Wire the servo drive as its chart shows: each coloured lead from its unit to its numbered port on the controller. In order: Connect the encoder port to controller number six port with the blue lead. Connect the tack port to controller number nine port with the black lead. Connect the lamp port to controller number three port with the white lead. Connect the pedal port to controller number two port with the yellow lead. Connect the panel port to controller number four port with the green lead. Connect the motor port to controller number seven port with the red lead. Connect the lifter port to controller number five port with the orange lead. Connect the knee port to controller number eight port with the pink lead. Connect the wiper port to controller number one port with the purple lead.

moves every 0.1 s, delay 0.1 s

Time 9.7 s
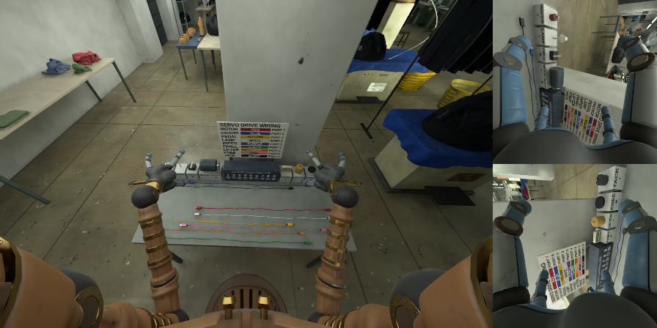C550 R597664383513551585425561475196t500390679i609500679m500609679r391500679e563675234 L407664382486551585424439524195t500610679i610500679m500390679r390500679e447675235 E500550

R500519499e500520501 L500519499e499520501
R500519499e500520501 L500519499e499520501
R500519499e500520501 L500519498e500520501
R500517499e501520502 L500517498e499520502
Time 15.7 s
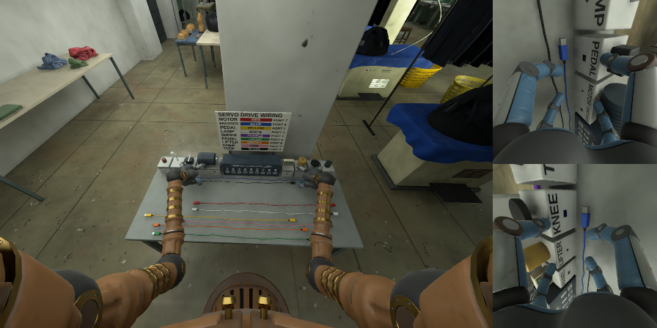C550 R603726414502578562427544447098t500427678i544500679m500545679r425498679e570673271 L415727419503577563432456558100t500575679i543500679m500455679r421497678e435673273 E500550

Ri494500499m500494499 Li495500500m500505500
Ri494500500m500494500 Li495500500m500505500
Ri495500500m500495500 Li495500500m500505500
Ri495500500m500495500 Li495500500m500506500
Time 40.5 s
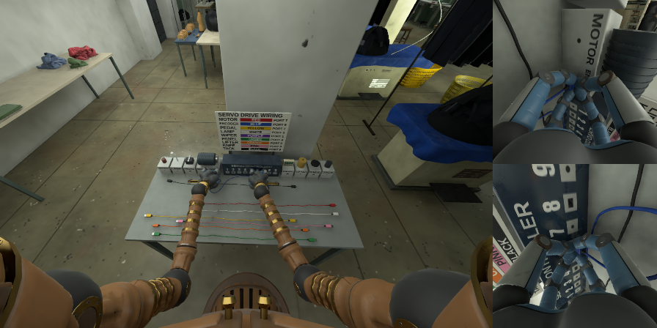C550 R521729421498556583424553462008t500488673i515493674m495515675r491501671e558674265 L447729423507555583426447542007t500511673i515507675m495485675r490499672e442675261 E500550

hold
hold
L500499498
L500498497
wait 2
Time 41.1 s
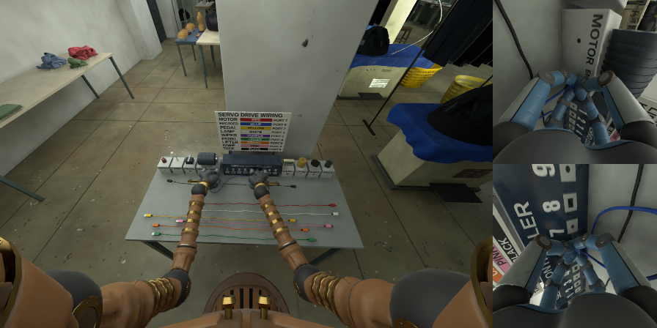C550 R521729421498556583424553462008t500488673i515493674m495515675r491501671e558675264 L447729423507555583426447542007t500511673i515507675m495485675r491499672e442675260 E500550

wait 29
R500498499i481504489 L500499499i481496488m504520487
R500498500t500503498i485504491m504485491r507499495 L500499501t500497498i484496490m504516490r509501494
R500499499t500495502i497504498m504497498r495499502 L500499499t500506502i497496497m504503497r496501501
R500499496t500487505i509504503m504509503r484499507 L500499496t500514505i509496502m504491502r485501506
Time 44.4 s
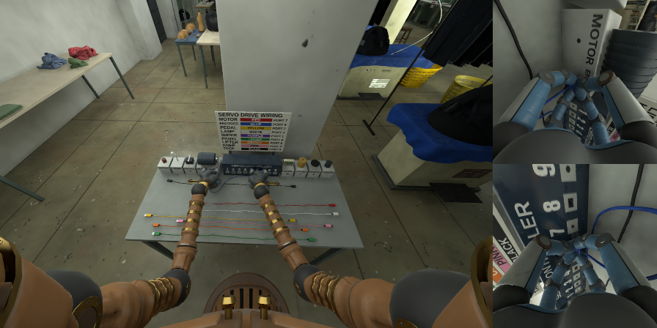C550 R521729421498556583424553462008t500488673i515493675m495515675r491500671e558674265 L447729423508555583426447542008t500512673i515507675m495484675r491499672e442675261 E500550

R500498490t500486506i512504504m504512504r482500508 L500498490t500514506i512496504m504488504r482500507
R500496483t500490504i511505504m505511504r487500506 L500496483t500509504i511495504m505489504r487500505
R500488475t500494502i510506503m502509502r492500502 L500487475t500506502i510495503m503491503r491500503
R501480470500501500500i505504501m501504500 L498480470500500500500t500497500i499497501m501502500r501500501
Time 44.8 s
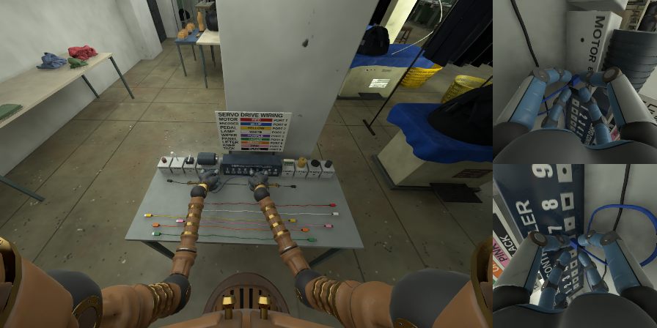C550 R521727416498556583424553462034t500473679i527497679m500527679r474500679e559675261 L447727418507555583426447542033t500526679i526502679m500473679r474500678e443676257 E500550

R506479473498510501500t500498500i502502500r497500500 L489482474498500501500t500494500i495499500m500506500r504500501
R513480481496519502500 L479487483496500501500t500494500
R520480490496524502500 L470492493495500501500t500495500i494500500m500506500r506500500
R525481496496525502500 L465496499495500501500t500495500i494500500m500506500r506500500
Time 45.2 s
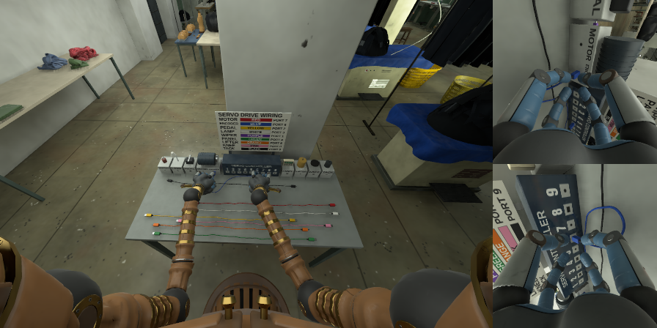C550 R525718406511559580417550475039t500471679i530500679m500529678r471500679e560676254 L440721409507559581427448544025t500521679i523500679m500477679r477500680e444677248 E500550

R528481499495526502500 L463497503495500501500t500495500i494500500m500506500r506500500
R530481501495526502500 L464497504495501502500t500495500i493500499m500507499r507500499
R531483502495526502500 L464499504495500502500t500495500i494500499m500507499r507500499
R532485503495526502500 L464500505495500502500t500499499i498500499m500502499r502500499
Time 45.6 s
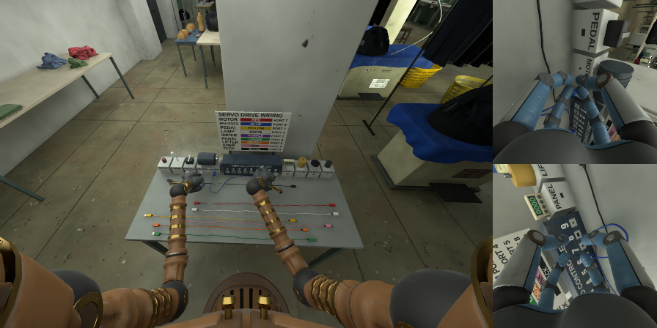C550 R537712405534564569411546501039t500471679i530500679m500529678r471500679e557675262 L426720409506564577428450548013t500516679i518500679m500483680r483500680e442676252 E500550

R533485504495526502500 L464501505494500502500t500496498i494500497m500506497r506500497
R533486504495526502500 L465501506494500501500t500498500i498500500m500502500r502500500
R534488504495526503500 L465502506495500501500t500498500i498500499m500503499r503500499
R534490505495526503500 L465503506495500502500t500495497i493500496m500508496r508500496
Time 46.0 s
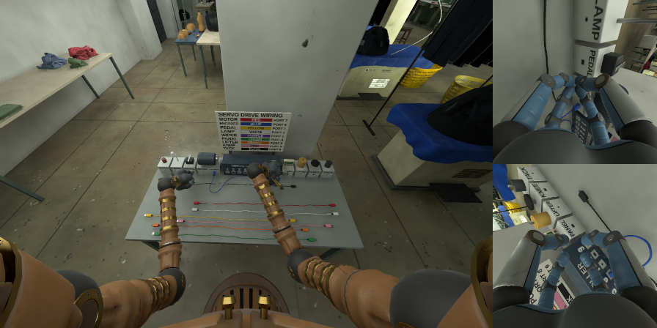C550 R554705406556570544417544535039t500471679i530500679m500529678r471500679e554671277 L408722412505571571429453552005t500512679i513500678m500487679r487500679e438675262 E500550

R535492505495526502500 L465504505495500502500t500499500i498500500m500501500r501500500
R535494504495525502500 L466504505495500502500i499500501
R533497503495523503500 L468505505495500502500
R530500502496521503500 L472505504496500502500
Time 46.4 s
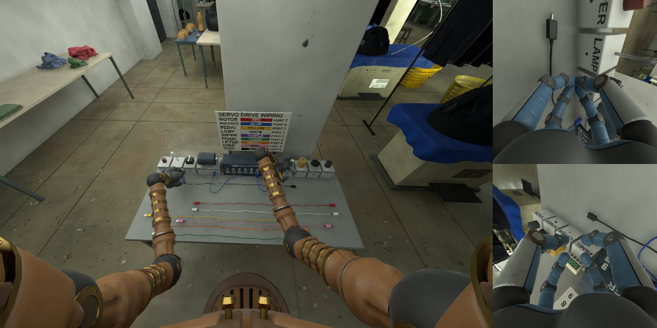C550 R569703407565575515434544561039t500471679i530500679m500529678r471500679e552664294 L392724415503576565431455556006t500513679i513500679m500487679r487500679e433672271 E500550

R522501500497516502500 L480504501497499501500
R514502499498510501500 L488502499498499501500
R508501499 L494500499
hold
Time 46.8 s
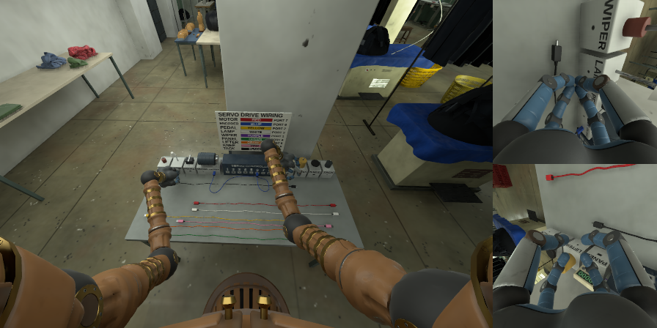C550 R577704406564577499447546572039t500471679i530500679m500529678r471500679e552658304 L384727415502579562431456558006t500513680i513500679m500487679r487500679e429670277 E500550

R501499499500500500500 L501499499500500500500
hold
L501500499
L499509498
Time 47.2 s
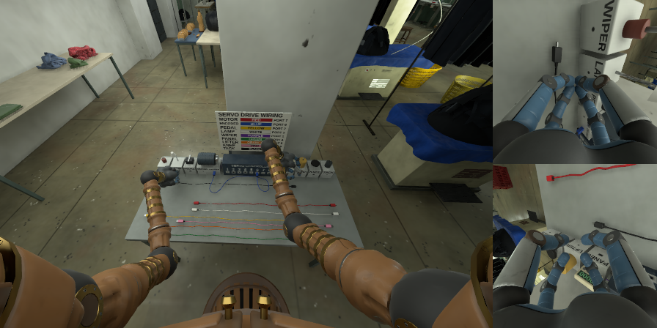C550 R578704407564576498447546572039t500471679i530500679m500529678r471500679e552657305 L384727415502579562431456558006t500513680i513500679m500487679r487500679e428670277 E500550

L496517497499500500500
L497517498
L500513499
L501509500
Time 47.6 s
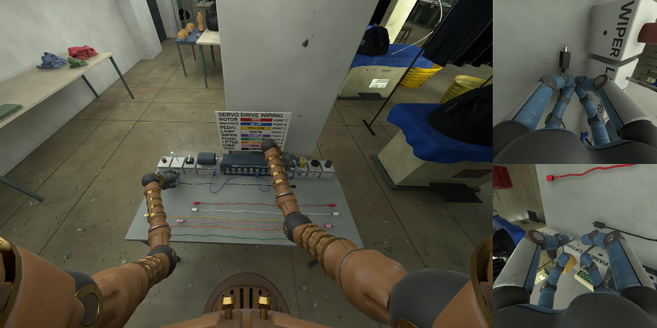C550 R578704407564576498447546572039t500471679i530500679m500529678r471500679e552657305 L383734415502579561431457558006t500513680i513500679m500487679r487500679e428670278 E500550

L501505500
L501503499
L501501497
L501500491
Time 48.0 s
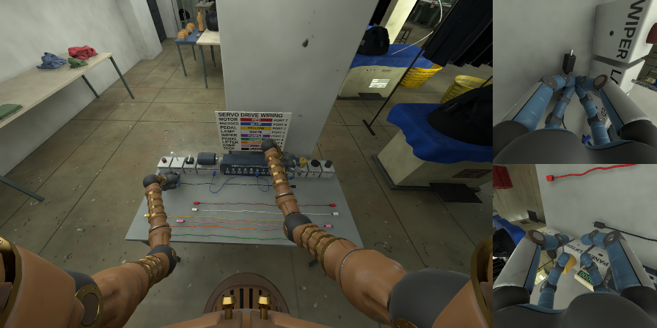C550 R577704407564577498447546572039t500471679i530500679m500529678r471500679e552657305 L383736415502579561431457558005t500513680i512501679m500488679r487500679e427670279 E500550

L501500486i499499500
L500500485
R501499498 L500499487
L501494492i499498499
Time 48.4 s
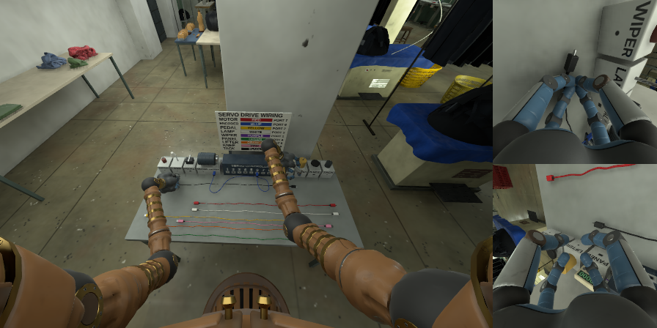C550 R577704407564576498447546572039t500471679i530500679m500529678r471500679e552657305 L382736410502579561431457558005t500513680i512501679m500488679r487500679e429671275 E500550

L502489496500498500500t500502499i502498499m500498499r499500499
L502483500500488500500t500507499i508499499m500493499r493500499
L501479502501476501500t500514501i513500500m500487500r488500500
L501478503501471501500t500514500i515501500m500485500r485500500
